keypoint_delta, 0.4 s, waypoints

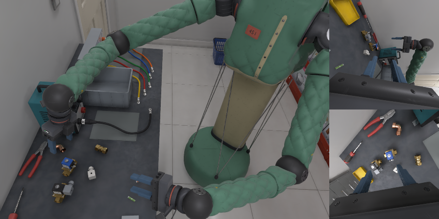R -320 732 473, -16 98 -15, 42 20 88, 68. L -45 724 327, -90 23 38, -2 -87 48, 38. Camera 940, 5 74 67, 100 -7 0

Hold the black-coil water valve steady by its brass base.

R502584370512518532466483550 L422548494496472488497482514
